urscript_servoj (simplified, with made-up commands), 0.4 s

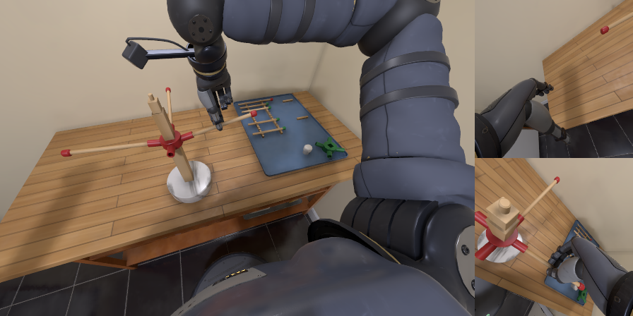R joints 120 36 -93 115 98 -99 83, 428 -120 247, -32 -9 -94, 94 -17 -30, 5, tips 14 37 125, 20 58 125, 5 57 124, -10 40 66, -21 39 60. L joints 75 105 -51 127 93 -73 26, 380 420 234, 0 0 -100, -100 0 0, 96, tips 15 12 123, 21 -106 124, 4 -106 125, -13 -107 122, -28 -104 102. Torso joints 602. Base. Camera 119 -31 507, 56 -26 -78, -42 -91 0
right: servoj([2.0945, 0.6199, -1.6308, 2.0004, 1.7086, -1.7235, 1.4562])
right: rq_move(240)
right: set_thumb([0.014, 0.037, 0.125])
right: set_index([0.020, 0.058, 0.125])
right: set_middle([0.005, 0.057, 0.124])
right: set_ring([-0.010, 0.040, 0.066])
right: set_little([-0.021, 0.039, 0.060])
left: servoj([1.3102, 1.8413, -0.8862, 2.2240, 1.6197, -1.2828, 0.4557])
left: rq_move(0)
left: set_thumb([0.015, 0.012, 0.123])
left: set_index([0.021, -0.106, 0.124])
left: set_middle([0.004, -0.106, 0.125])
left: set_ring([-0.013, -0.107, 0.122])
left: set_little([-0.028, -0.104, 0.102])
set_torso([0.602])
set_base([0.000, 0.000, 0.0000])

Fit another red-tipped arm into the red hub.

right: servoj([2.1030, 0.6122, -1.6226, 1.9774, 1.7181, -1.7347, 1.4416])
right: rq_move(221)
right: set_thumb([0.015, 0.032, 0.125])
right: set_index([0.020, 0.061, 0.126])
right: set_middle([0.004, 0.060, 0.124])
set_base([0.000, 0.000, -0.0001])
